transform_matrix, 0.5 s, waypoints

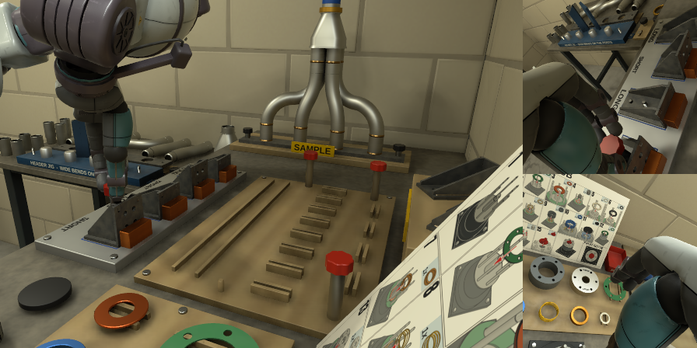R 774 -60 322, 0 0 -100, 100 -1 0, 119, tips 21 -14 152, 30 130 154, 6 130 155. L 645 253 96, -1 0 -100, 95 -31 -1, 22, tips 22 -35 153, 34 -78 154, 9 -78 155. Base. Camera 1164 32 295, -66 68 -33, 71 70 2
right matrix: 0.012 1.000 -0.001 0.774 1.000 -0.012 0.002 -0.060 0.002 -0.001 -1.000 0.322; gripper: 0.119; thumb: 0.021 -0.014 0.152; index: 0.030 0.130 0.154; middle: 0.006 0.130 0.155
left matrix: 0.306 0.952 -0.006 0.645 0.952 -0.306 0.000 0.253 -0.002 -0.006 -1.000 0.096; gripper: 0.022; thumb: 0.022 -0.035 0.153; index: 0.034 -0.078 0.154; middle: 0.009 -0.078 0.155
base: 0.000 0.000 0.000

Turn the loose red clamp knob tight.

left matrix: -0.376 0.927 -0.001 0.645 0.927 0.376 0.006 0.253 0.006 0.001 -1.000 0.104; gripper: 0.035; thumb: 0.022 -0.028 0.153; index: 0.034 -0.086 0.155; middle: 0.009 -0.087 0.155
